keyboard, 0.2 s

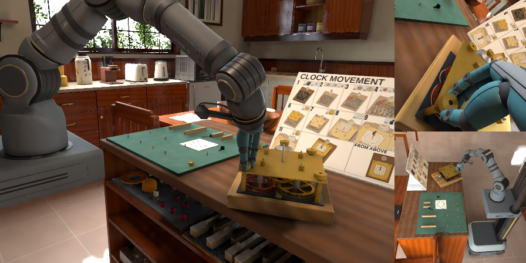R 113 225 580, 2 100 -1, 46 -1 89, 13, tips 16 21 104, 22 50 106, 7 43 104. Base. Camera 323, 0 26 97, 100 -1 0

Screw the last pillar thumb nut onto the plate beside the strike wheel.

> x12 middle -1 1 1
